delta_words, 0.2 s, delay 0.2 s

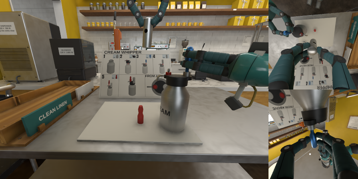R 148 7 291, -61 -13 78, -78 -8 -62, 14, tips 0 -15 145, 12 14 146, -12 17 146. L 37 -97 337, 0 100 1, -99 0 15, 16, tips 0 16 145, 12 -16 147, -12 -18 146. Base. Head 25 17. Camera 224, 0 29 96, 100 0 0

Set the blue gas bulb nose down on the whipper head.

R down 2 tipaway 0 close 13t500506498i500492497m500496499 L right 0 close 14t500492497i500507498m500507498 B500500500 E499500
